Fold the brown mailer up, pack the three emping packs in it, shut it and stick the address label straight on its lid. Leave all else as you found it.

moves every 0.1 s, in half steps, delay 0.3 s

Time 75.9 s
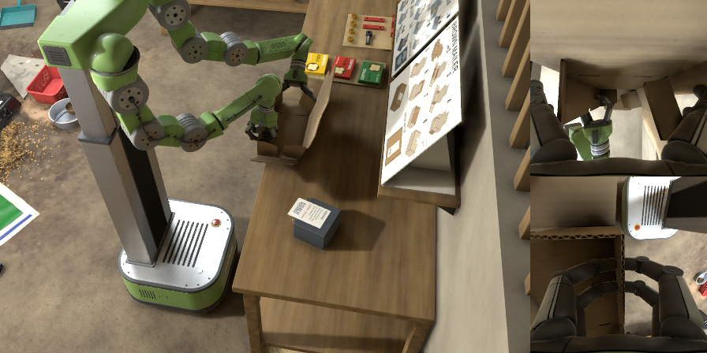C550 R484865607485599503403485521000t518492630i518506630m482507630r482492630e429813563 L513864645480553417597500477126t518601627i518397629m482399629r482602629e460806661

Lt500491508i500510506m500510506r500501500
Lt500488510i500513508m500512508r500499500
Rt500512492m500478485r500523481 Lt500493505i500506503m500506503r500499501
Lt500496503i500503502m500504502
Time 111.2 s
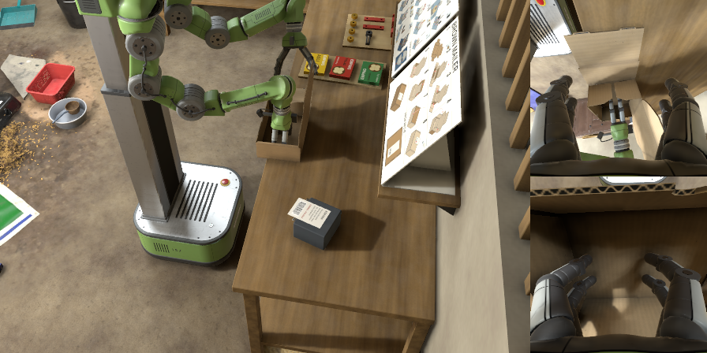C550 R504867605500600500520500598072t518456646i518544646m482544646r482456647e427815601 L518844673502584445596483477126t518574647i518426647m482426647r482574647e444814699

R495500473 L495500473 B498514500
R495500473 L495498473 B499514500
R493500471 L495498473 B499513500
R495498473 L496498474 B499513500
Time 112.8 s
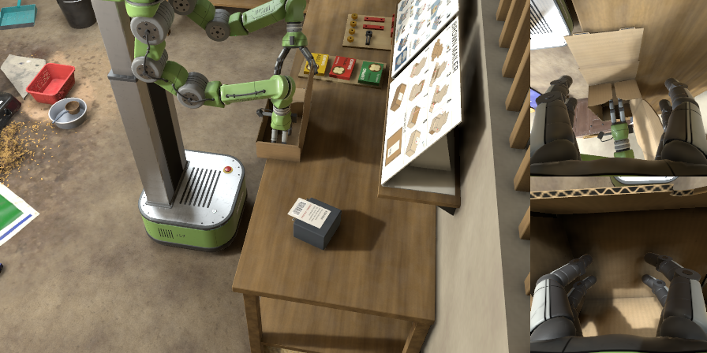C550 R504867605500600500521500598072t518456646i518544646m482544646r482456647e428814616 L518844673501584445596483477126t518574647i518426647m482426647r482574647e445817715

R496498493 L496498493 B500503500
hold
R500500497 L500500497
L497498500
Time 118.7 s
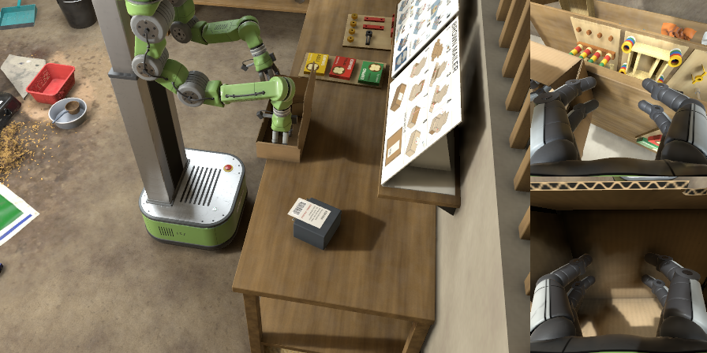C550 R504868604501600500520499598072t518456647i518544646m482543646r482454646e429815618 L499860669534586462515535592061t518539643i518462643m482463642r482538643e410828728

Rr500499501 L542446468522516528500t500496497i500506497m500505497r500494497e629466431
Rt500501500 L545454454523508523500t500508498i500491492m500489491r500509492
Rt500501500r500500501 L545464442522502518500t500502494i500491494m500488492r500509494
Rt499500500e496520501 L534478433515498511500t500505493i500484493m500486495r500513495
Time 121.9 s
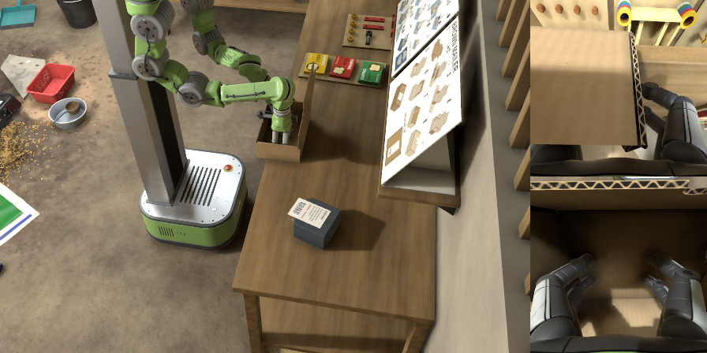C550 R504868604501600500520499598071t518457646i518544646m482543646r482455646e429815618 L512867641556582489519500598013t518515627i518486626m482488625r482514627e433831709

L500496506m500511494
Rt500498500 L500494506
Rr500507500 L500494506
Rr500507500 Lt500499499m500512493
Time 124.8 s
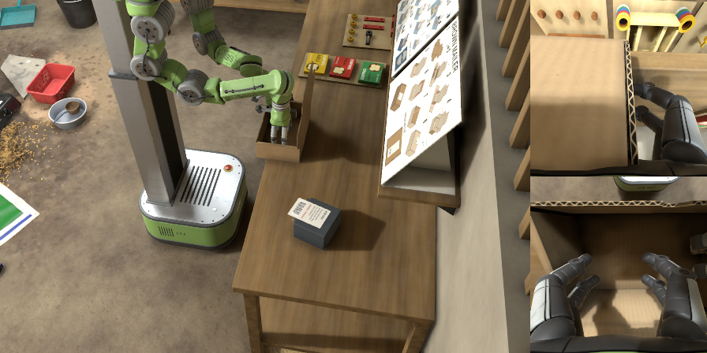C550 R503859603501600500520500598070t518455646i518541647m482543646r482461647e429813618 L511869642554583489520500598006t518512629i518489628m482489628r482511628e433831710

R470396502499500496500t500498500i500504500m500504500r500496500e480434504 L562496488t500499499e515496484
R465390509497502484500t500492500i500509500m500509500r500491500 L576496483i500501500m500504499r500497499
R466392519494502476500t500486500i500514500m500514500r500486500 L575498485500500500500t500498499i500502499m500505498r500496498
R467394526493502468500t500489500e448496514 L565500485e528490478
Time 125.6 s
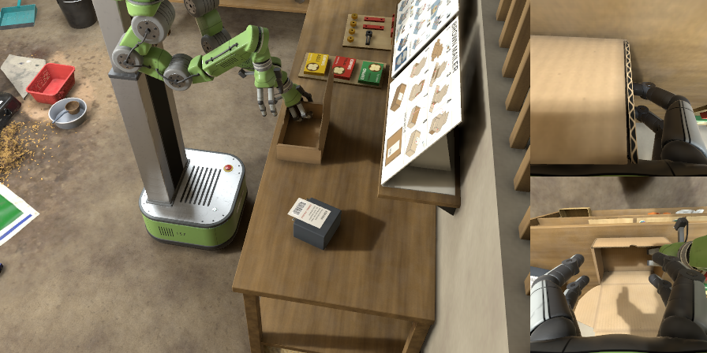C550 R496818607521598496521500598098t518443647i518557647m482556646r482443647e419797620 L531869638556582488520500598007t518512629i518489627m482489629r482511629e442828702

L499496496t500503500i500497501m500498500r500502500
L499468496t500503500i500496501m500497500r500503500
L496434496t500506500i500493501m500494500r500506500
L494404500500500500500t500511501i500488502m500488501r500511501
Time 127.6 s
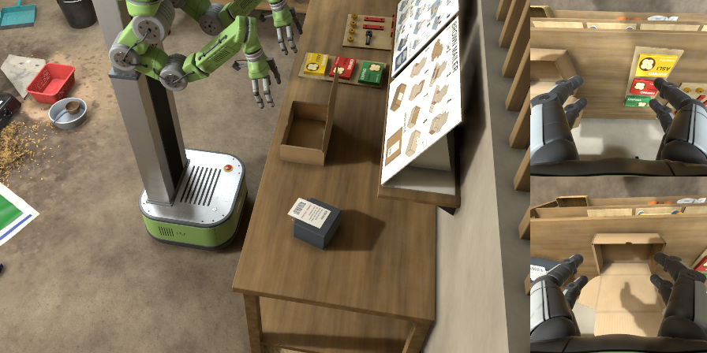C550 R494813609528596494520500598099t518442647i518558647m482558646r482442646e416798621 L516817689531595493521500598099t518557646i518442647m482443646r482557647e442809713

L500498503
hold
hold
hold
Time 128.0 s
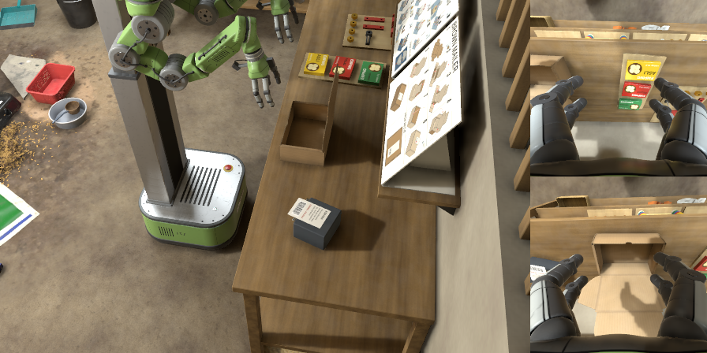C550 R494813609528596494520500598099t518442647i518558647m482558646r482442646e416798621 L513813697527596494521500598100t518558647i518442647m482443646r482557647e437800716

hold
hold
R499500501 L494498502
hold
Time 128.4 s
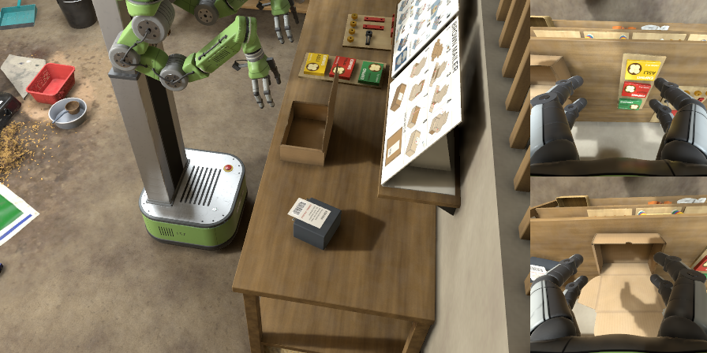C550 R494813609528596494520500598099t518442647i518558647m482558646r482442646e416798621 L513813696527596494521500598100t518558647i518442647m482443646r482557647e437800716

hold
hold
Lt500501500i500498500m500498500r500502500
Lt500511498i500489498m500488498r500512498
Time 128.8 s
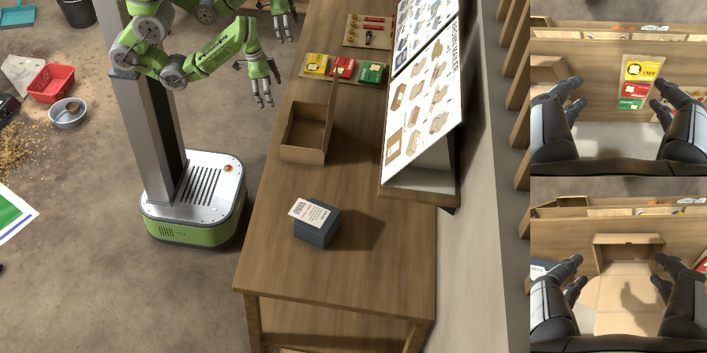C550 R494813609528596494520500598099t518442647i518558647m482558646r482442646e416798621 L513813697527596494521500598100t518558647i518442647m482443646r482557647e437799716

Lt500526493i500473493m500473493r500527493
Lt500536485i500463485m500464486r500537485
Lt500529485i500467484m500467484r500533484
Lt500517488
Lt500507493i500491494r500509494
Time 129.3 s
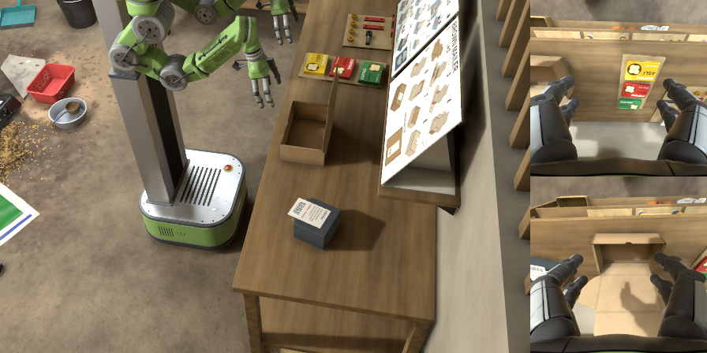C550 R494813609528596494520500598099t518442647i518558647m482558646r482442646e416798621 L513813697527596494521500598126t518576643i518424643m482425643r482576644e437799716

hold
Li500499499
Rt500499500i500501500r500499500
Rt500496501i500504501m500504501r500496501
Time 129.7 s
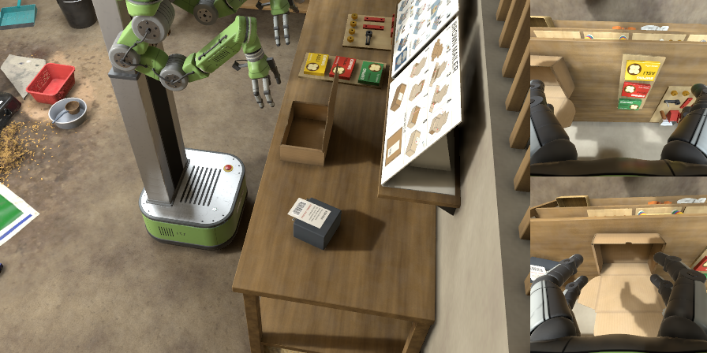C550 R494813609528596494520500598099t518442647i518558647m482558646r482442646e416798621 L513813697527596494521500598126t518600629i518399630m482399629r482602630e437799716

Rt500491501i500510501m500510501r500490501
Rt500487500i500513500m500513500r500487500
Rt500492500i500511499m500511499r500489499
Rt500494499
Rt500497500m500503500
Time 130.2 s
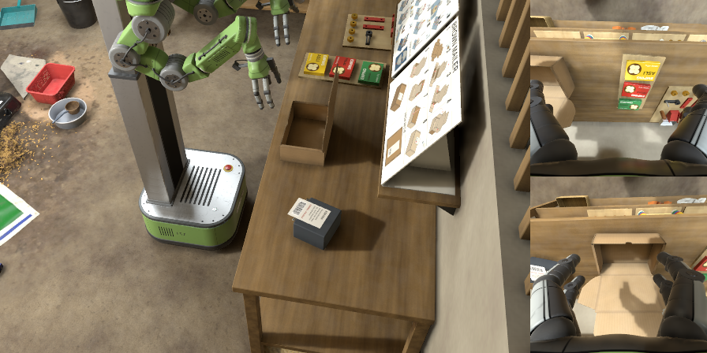C550 R494813609528596494520500598114t519435648i518565648m482565647r482435647e416798621 L513813697527596494521500598126t518600627i518398629m482398629r482603629e437799716

Ri500501500r500499500
Rt500499500
B502501500
B510507500
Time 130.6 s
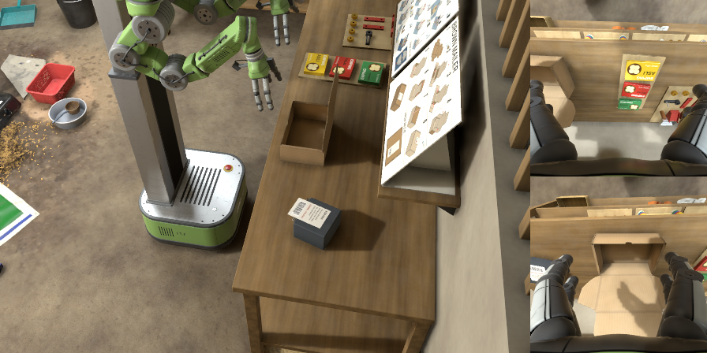C550 R494813609528596494520500598126t519427647i518573646m482574646r482427646e416798621 L513813697527596494521500598126t518600627i518398629m482398629r482603629e437799716

R499498501 L499500501 B522515500
B534524500
B543530499
B549534499
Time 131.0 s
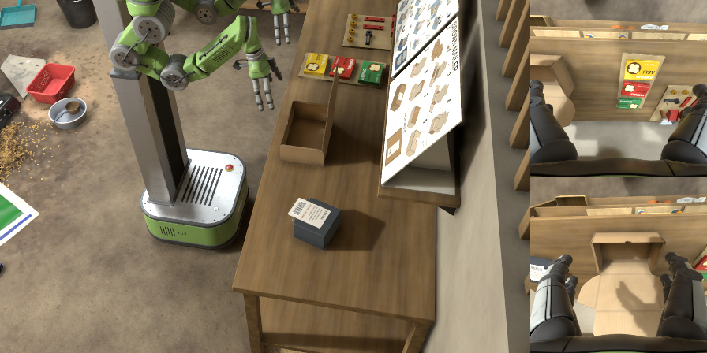C550 R496812609528596494520500598126t519426647i518574647m482574647r482426646e417798622 L514812697528596495521499598126t518600627i518398629m482398629r482603629e438799717

B549534499
B545531500
B537526500
B525518500
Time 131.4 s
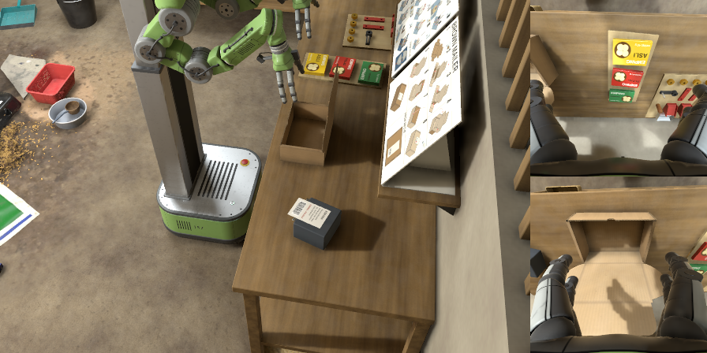C550 R518813619527596494521500598126t519426647i518574647m482574647r482426646e436798629 L536813707527596494521500598126t518600627i518398629m482398629r482603629e457800725

B512509500
hold
hold
hold
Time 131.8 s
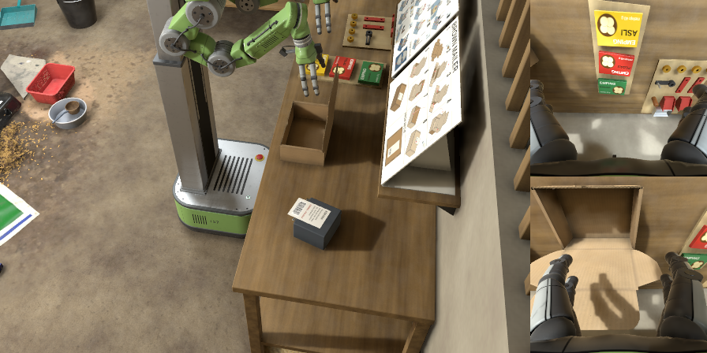C550 R534813625527596494521501598126t519426647i518574647m482574647r482426646e453798637 L552813713527596494521500598126t518600627i518398629m482398629r482603629e474799732

hold
hold
hold
hold
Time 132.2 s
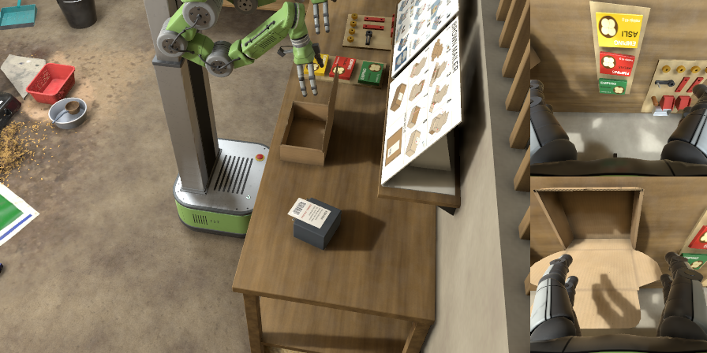C550 R531812625528596494521500598126t519426647i518574647m482574647r482426646e454798637 L550813713527596494521500598126t518600627i518398629m482398629r482603629e475799733

hold
hold
hold
R498498483499500493500t500504500i500495500m500495500r500505500 L520538490501502501500t500495505i500505503m500505503r500494503
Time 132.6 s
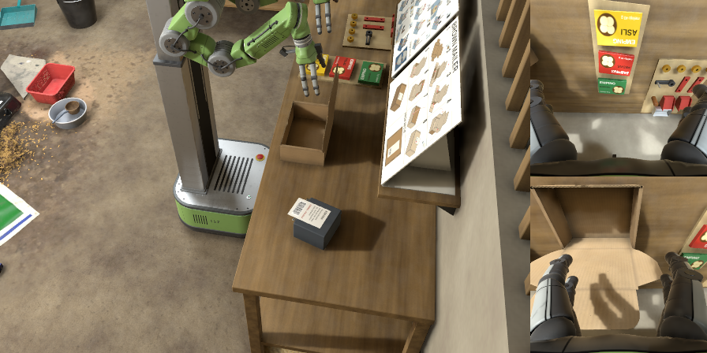C550 R533813625527596494521500598126t519426647i518574647m482574647r482426646e454798637 L552813713527596494521500598126t518600627i518398629m482398629r482603629e475800733

R499496466497500484500t500510500i500490500m500490500r500511500e496512498 L541576480500504503500t500489510i500511507m500511507r500488507e525544492
R501494456496500480500t500511500i500488500m500489500r500512500 L550594475500506503500t500488510i500513508m500513508r500488507
R500494457496500480500t500510500i500489500m500489500r500512500 L548594473t500488509i500512508m500512508r500489507
R497492457496500480500t500507500i500489500m500489500r500512500 L548592473500504500500t500494504i500511507m500511507r500490507
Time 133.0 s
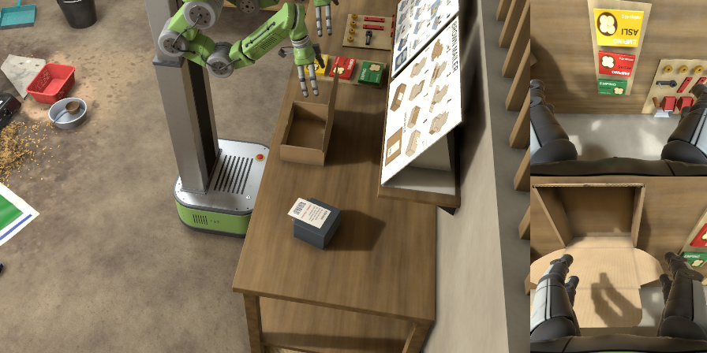C550 R532812623531595493521500598126t519429647i518571647m482571647r482429647e454799637 L554818712526596495522499598126t518598630i518401631m482401631r482599631e477801732

R497494457494500481500t500505500i500489500m500489500r500512500 L547592474500506500500t500495503i500506504m500506504r500494504
R500494457494502481500t500505500i500489500m500489500r500512500e496516498 L550584475t500496503i500505504m500505504r500494504e526526490
R500494457496502480500t500506500i500489500m500489500r500512500 L555574475499504499500t500498501i500504502m500504502r500495502
R498494459496500480500t500508500i500489500m500489500r500512500 L565558477t500501500i500502501m500502501r500498501
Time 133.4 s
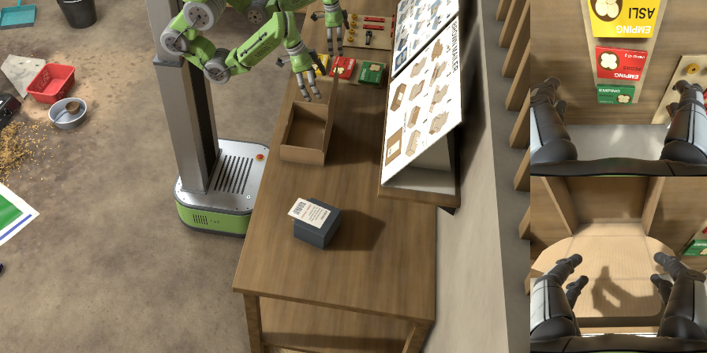C550 R533811613544589491520500598099t519442647i518556647m482557647r482445647e451805637 L564838706524597494525500597126t518585640i518415640m482415640r482585640e483812730

R498494459496500480500t500508500i500488500m500489500r500512500 L572544479499502499500t500500499i500503502m500503502r500498501
R500494457497500481500t500509500i500488500m500489500r500512500 L578532479t500496502i500508503m500507503r500494503
R500496457497500481500t500509500i500488500m500488500r500512500 L581524479t500498501i500501501m500501501r500500501
R498496459494500481500t500509500i500488500m500488500r500512500 L579518481i500498499m500498499r500502500
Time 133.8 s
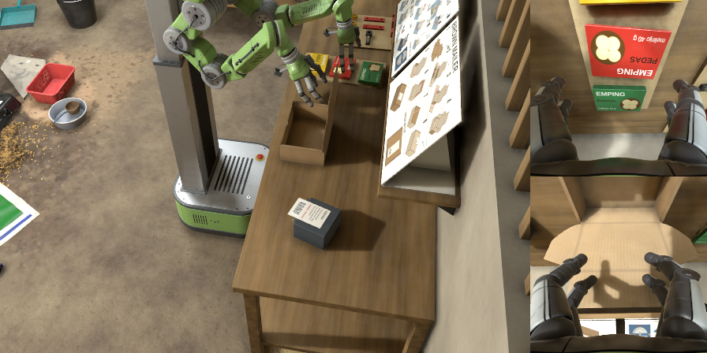C550 R534810605556582488521500598077t518450647i518543647m482543647r482459647e449811637 L577852701523597494528500596126t518583641i518419642m482419642r482581642e491816727

R497494463495500483500t500510500i500488500m500487500r500511500 L573514483
R497496476498502489500t500512500i500494500m500493500r500505500 L547508490r500501499
R498498489498502494500t500513500i500494500m500494500r500504500 L521502497
Rt500513500m500496500
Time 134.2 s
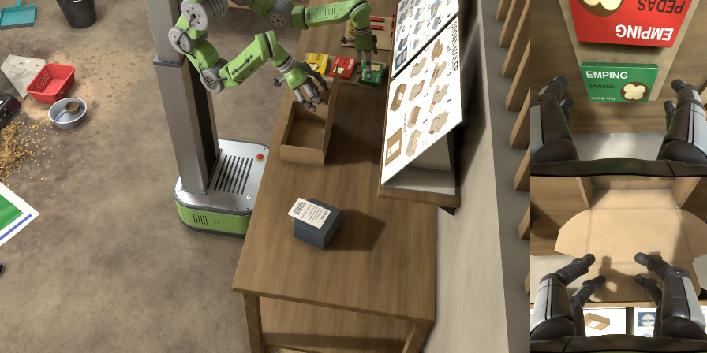C550 R535809596566574486520500598052t518461647i518529647m482530647r482473647e448816636 L594858697522597494528500596126t518581642i518420643m482421644r482581643e505812723

Rt500504498i500491498m500490498r500508498 L499498501
R497498503t500503500i500499500m500498500r500501500
Rt500502500
hold
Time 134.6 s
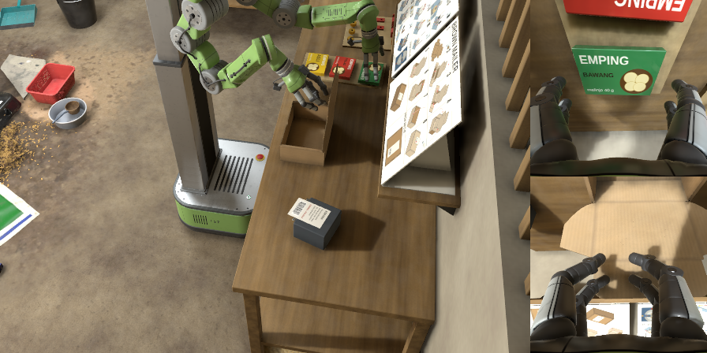C550 R535808593569571485521500598029t518476647i518522647m482522647r482478647e447817637 L598859696523597493528500596126t518581642i518419643m482419643r482581643e511810722

Rm500502500
hold
L499498501
hold
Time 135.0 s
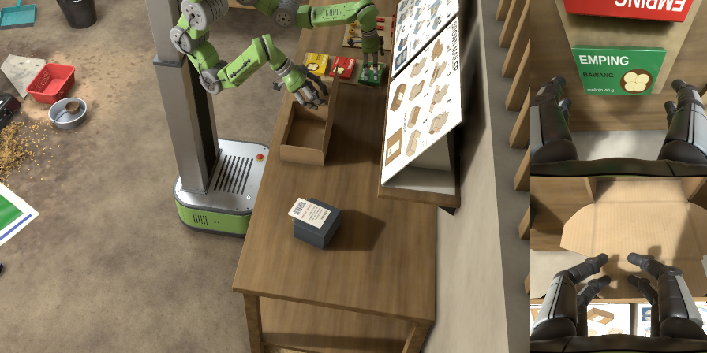C550 R535808593569571485521500598026t518478647i518521647m482520647r482480647e447817637 L599859696523597493528500596126t518581642i518419643m482419643r482581643e511810722

hold
Re496490504 L501514501t500494504i500506503m500506503r500495503e500488500
L501528501t500488504i500511504m500511504r500489504e499492501
L499530501t500488504i500512504m500512504r500488504e499500501
L496524501t500492501i500509502m500509502r500490502e499508501
L499510501i500510500m500511500r500490500e500504500
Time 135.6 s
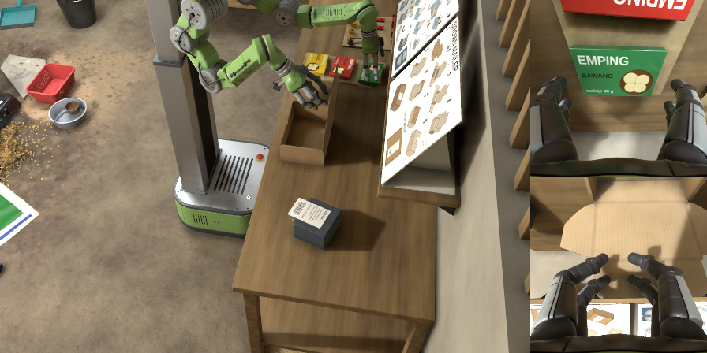C550 R535808593569571485521500598026t518479647i518521647m482521647r482479647e447817637 L599861696523597493528500596126t518578644i518422644m482422644r482579644e511809722

L499504501t500504499i500502500m500502500r500497500e501500499
L499502501t500500501i500513504m500511503r500488503e501500499
Lt500494503i500518505m500516505r500482505e501500499
Lt500499501i500511504m500509503r500490504
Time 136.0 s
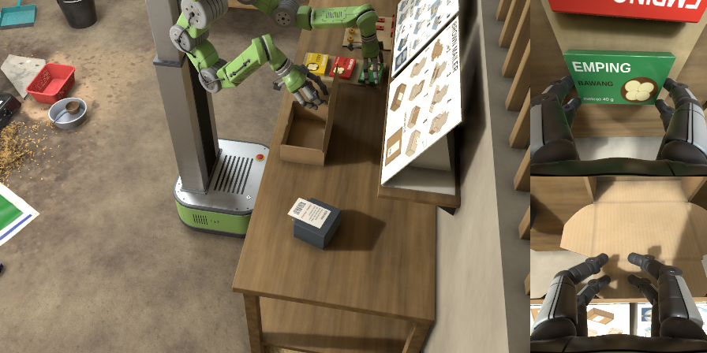C550 R535808593569571485521500598026t518479647i518521647m482521647r482479647e446816637 L599865696523597493528500596122t518570646i518432646m482434646r482567646e510810722

Lt500501500i500507502m500505502r500492503
Lt500497501i500507502m500504501r500496501
L497504503t500495501i500509501m500506501r500494501
L497484503t500488504i500516500m500513500r500487500
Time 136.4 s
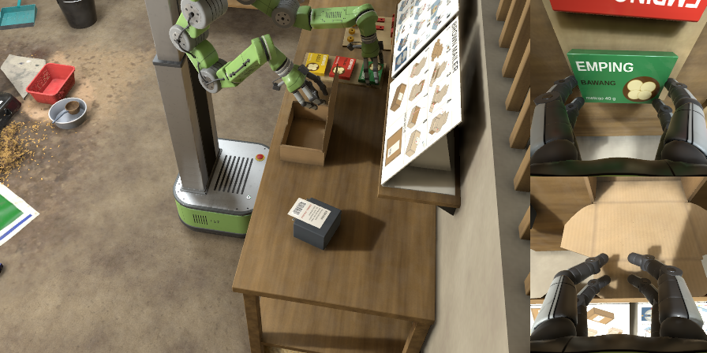C550 R534808593569571485521500598026t518479647i518521647m482521647r482479647e447816637 L599864696524597493528500596122t518573646i518435648m482437649r482563648e510809722

L493466504t500487505i500518501m500515501r500485501
L472462511t500485504i500520501m500514500r500485500
L444476521t500483504i500521502m500513500r500485500
L421488525500498500500t500481504i500522502m500514500r500488500
L410496529t500479504i500522501m500514500r500490500
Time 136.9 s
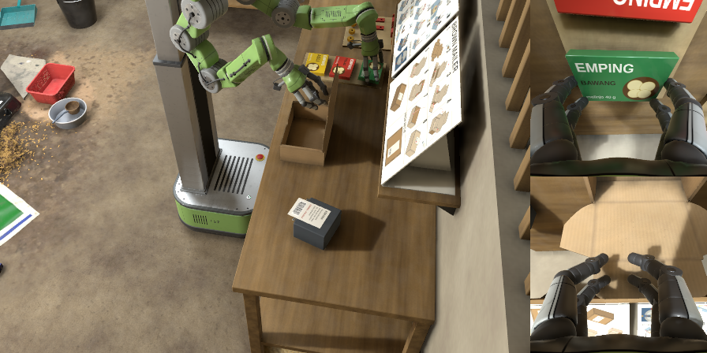C550 R535808593569571485521500598026t518479647i518521647m482521647r482479647e447816637 L599862696524597493528500596120t518571647i518436647m482444649r482559648e510809722

L409500530501498501500t500478504i500523501m500516500r500493500
L410502532500498503500t499479504i500524501
L412502530500498503500t499482504i500519501m500511500r500503500
L409502530501498501500t499486504i500512501m500505500r500511500
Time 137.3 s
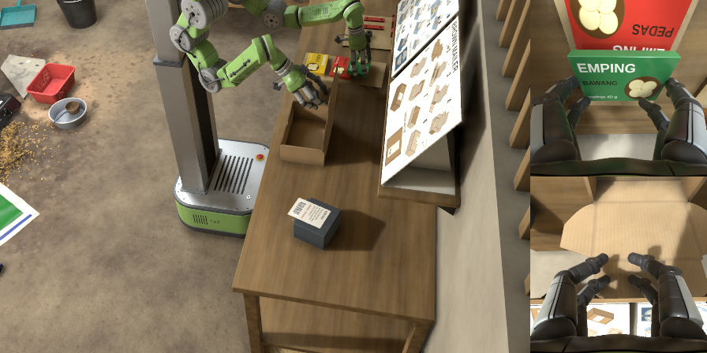C550 R535808593569571485521500598026t518479647i518521647m482521647r482479647e446816637 L584858701524597493527500596118t519573646i518439647m482447649r482539649e497814726

L408500529501498501500t499489504i500508501m500501500r500516500
L409500530501498501500t499491503i500505501m500498499r500515499
L412500530t500493502m500498499
L418502528500498503500t500488503i500512502m500503500r500499500
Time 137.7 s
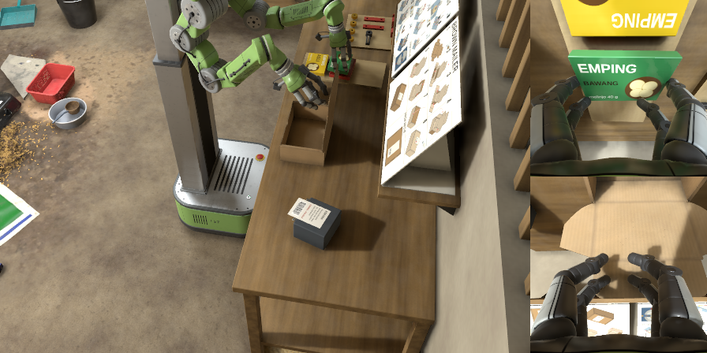C550 R535808593569571485521500598026t518479647i518521647m482521647r482479647e447816637 L566858707524597494526500597118t519574646i518439647m482448648r482539649e479818731

L445502517t500483504i500521502m500513501r500487500
L474502507500498500500t500476505i500531502m500523501r500477500
Lt500475505i500533501m500525500r500479499
Lt500478504i500526501m500519500r500490499
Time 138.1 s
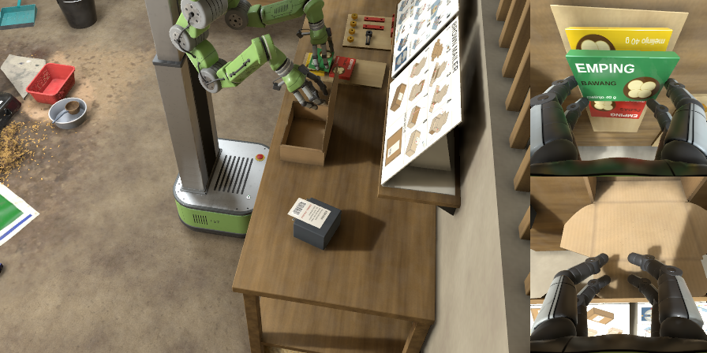C550 R535808593569571485521500598026t518479647i518521647m482521647r482479647e447816637 L550858712524597494525500597120t518573646i518436646m482445648r482553648e462819736

Lt500483504i500516501m500509500r500508500
Lt500486504i500511501m500504500r500515501
Lt499490504i500504501m500497500r500521501
L497502497499498501500t499492503i500503501m500496500r500516500
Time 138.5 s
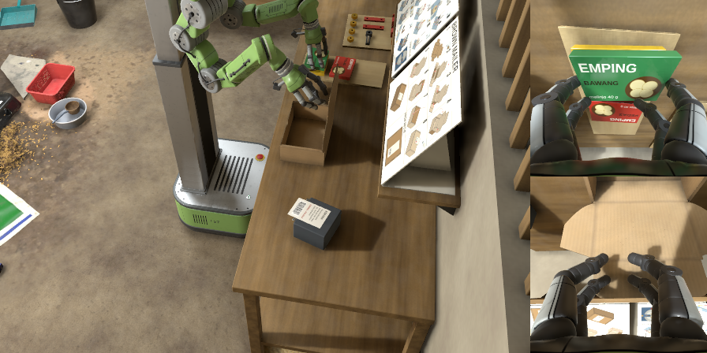C550 R535808593569571485521500598026t518479647i518521647m482521647r482479647e447816637 L545859714524597494524500597117t519574646i518441647m482449648r482531648e458819737

L499506493499496501500t500497502i500503501r500508500
L498512491t500499500i500503500m500501500r500495500
L498516494500498500500t501501499i500502500r500491500
L499514496t500501499i500501500m500501500r500491500
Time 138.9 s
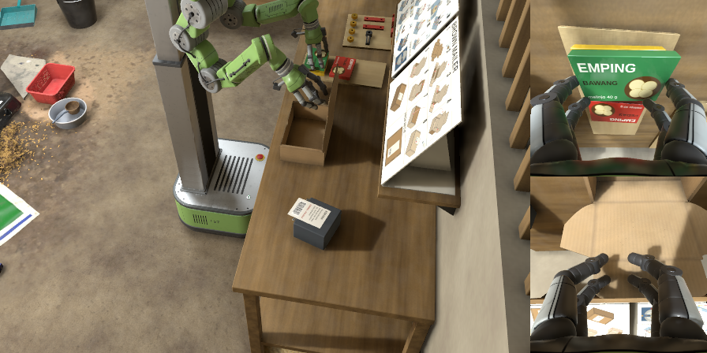C550 R535808593569571485521500598026t518479647i518521647m482521647r482479647e447816637 L545859714524597495524500597120t518574646i518438647m482447648r482547649e459819737

Lt500502499i500499500m500499500r500492500
L499512501t500502500i500498500m500498500r500493501
L499512501t500503500i500494500m500492500r500498501
Li500490500m500483499r500511500
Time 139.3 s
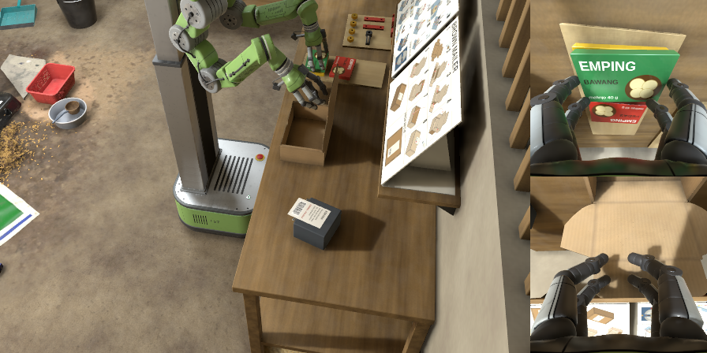C550 R534808593569571485521500598026t518479647i518521647m482521647r482479647e447816637 L545860712525597496521498598122t519576645i518438646m482447648r482553648e459820737

Lt500505498i500486497m500474496r500521500
Lt500508495i500485494m500475493r500534493
L498510504t500506496i500490495m500487494r500535488
L502486506t500501499i500496498m500497497r500519491
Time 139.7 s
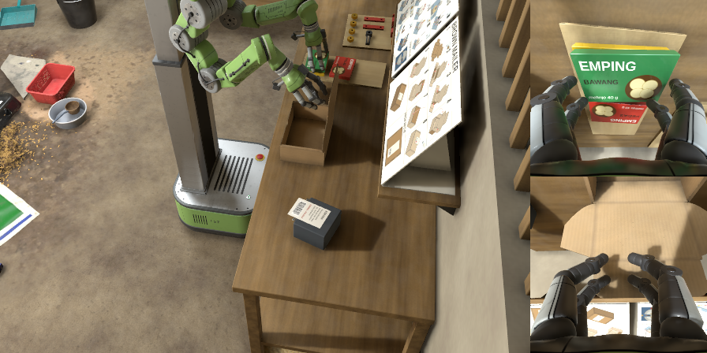C550 R534808593569571485521500598026t518479647i518521647m482521647r482479647e447816637 L545860712525597496521499598126t519579644i518433646m482443648r482553647e459820737

L507466505499502501500t500497502r500500499
L531472496499506501500t500496502i500501501r500492503
L557488486500508500500t500497501
L578500482500508500500
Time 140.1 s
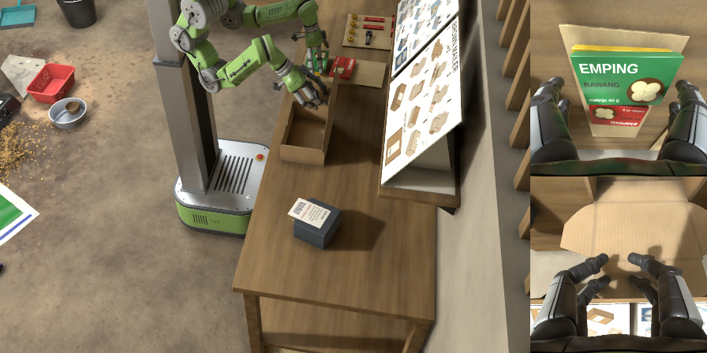C550 R535808593569571485521500598026t518479647i518521647m482521647r482479647e447816637 L545860712524597495521499598126t519586641i518418642m482418642r482589639e459820737

L583506479500510500500t500499500r500499501
L583506479500510500500
L575506482499510499500
L548502487
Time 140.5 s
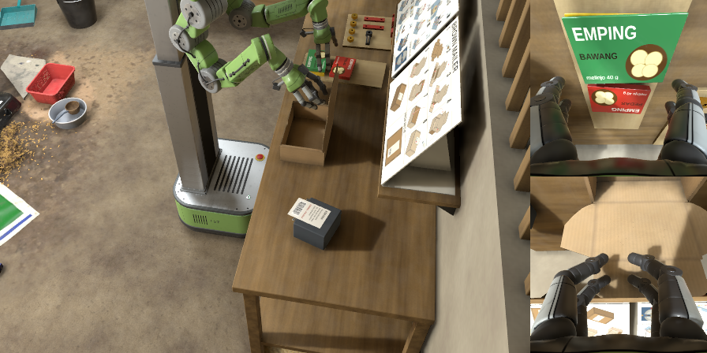C550 R534808593569571485521500598026t518479647i518521647m482521647r482479647e447816637 L555857710523597494526500597126t519582642i518418642m482419642r482582642e470819734

L520500496500502497500
hold
hold
hold
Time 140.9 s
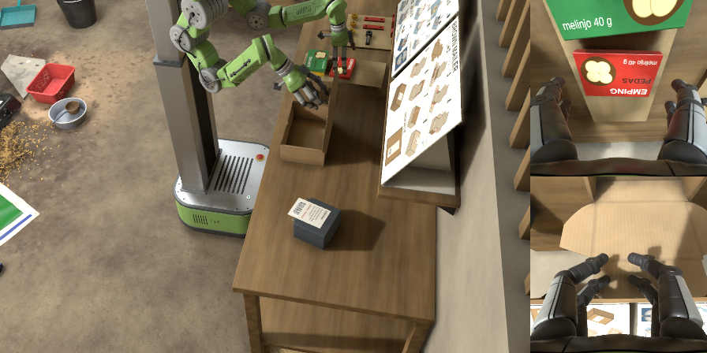C550 R535808593569571485521500598026t518479647i518521647m482521647r482479647e447816637 L570858707522597492532500595126t519581642i518419643m482419642r482581643e484818730

hold
L496514501505500514500
L491526502510498526500t500498501i500504502m500501501r500495502
L493530501507498523500t500493504i500509504m500506504r500490504
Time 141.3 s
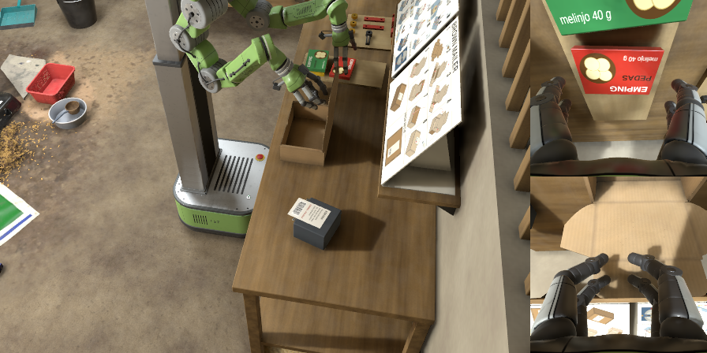C550 R534808593569571485521500598026t518479647i518521647m482521647r482479647e447816637 L571858706523597492532500595126t519581642i518419643m482419642r482581643e485818730

L494528500503500513500t500489504i500513504m500510505r500487504
L496518501t500490503i500511502m500511503r500490502
L496508501t500493501i500510501m500511502r500490501
Li500504500m500512500r500499500
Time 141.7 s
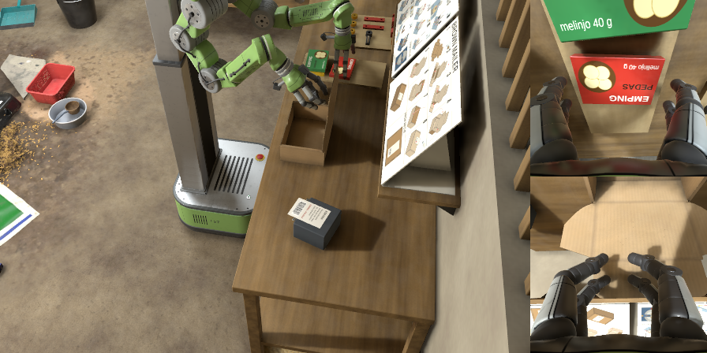C550 R535808593569571485521500598026t518479647i518521647m482521647r482479647e447816637 L570863707510599497531500595126t519579644i518422644m482420643r482577644e490816729

Lt500503500i500507502m500505502r500493502
L500500500t500496502i500520504m500517504r500479504
Lt500485504i500531504m500528505r500464504
Lt500482504i500536503m500535504r500461504
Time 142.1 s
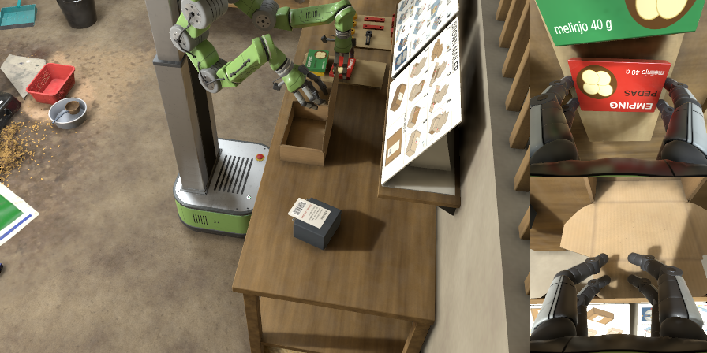C550 R535808593569571485521500598026t518479647i518521647m482521647r482479647e447816637 L569866707508600497532500595122t519569646i518432646m482432646r482569646e491816728

hold
Lr500462503
L499498501m500532503
L499482501
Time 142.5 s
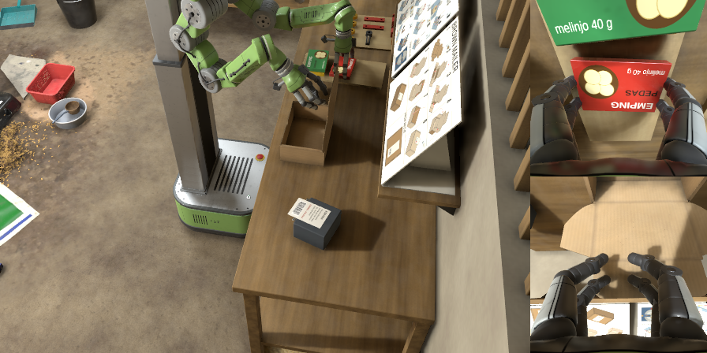C550 R535808593569571485521500598026t518479647i518521647m482521647r482479647e447816637 L569865706508600497532500595117t519569647i518436647m482436648r482568646e491816728

L499460501
L497448503
L490450504500498500500
L464468511500496500500
L438486518501494501500
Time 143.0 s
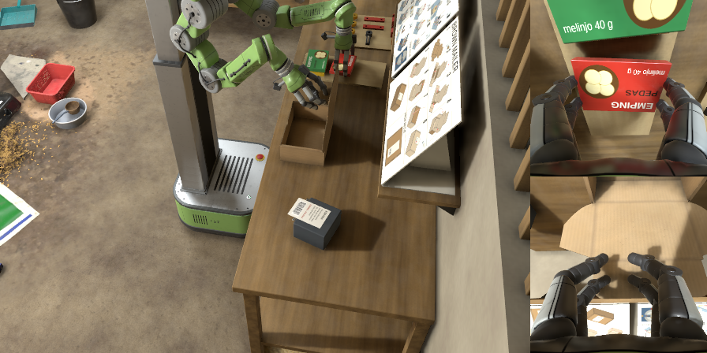C550 R535808593569571485521500598026t518479647i518521647m482521647r482479647e447816637 L570860707509600497532500595117t519569647i518436647m482436648r482568646e491815728

L419498524501492501500
L415502525500492500500
L416504523500492500500
L425504521501492501500
